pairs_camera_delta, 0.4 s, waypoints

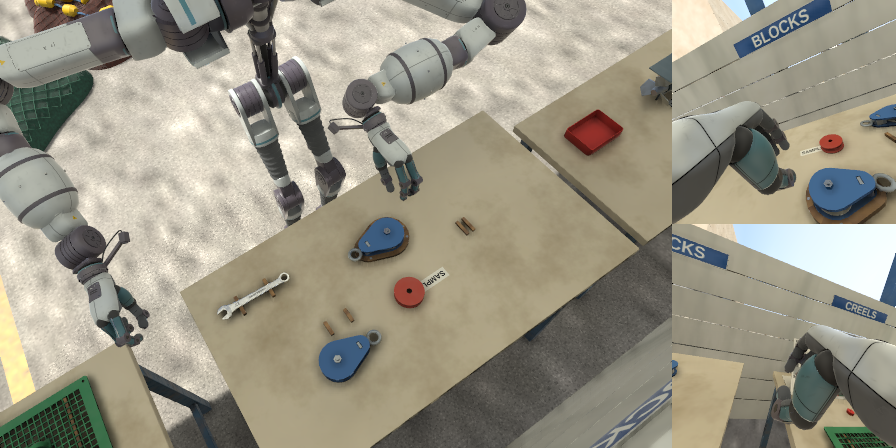R -445 255 1114, 55 72 42, 10 44 -89, 14, tips 25 34 133, 26 83 135, 9 54 93. L 161 -91 1259, 21 81 55, -61 -33 72, 35, tips 21 -30 153, 30 -86 155, 5 -85 155. Base. Camera 1227, -9 -49 -87

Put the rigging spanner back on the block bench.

R: position x=-1 y=+0 z=+1 rotation rx=+0.1 ry=-0.1 rz=+0.1 grip=+1 thumb thumb_x=+0 thumb_y=+0 thumb_z=+0 index index_x=+0 index_y=+0 index_z=+0 middle middle_x=+0 middle_y=+0 middle_z=-1 | L: position x=+128 y=-75 z=+18 rotation rx=-10.0 ry=-0.1 rz=-2.8 grip=+1 thumb thumb_x=+0 thumb_y=+0 thumb_z=+0 index index_x=+0 index_y=+0 index_z=+0 middle middle_x=+0 middle_y=+0 middle_z=-1 | base forward=+0 left=+0 turn_left=+0.0
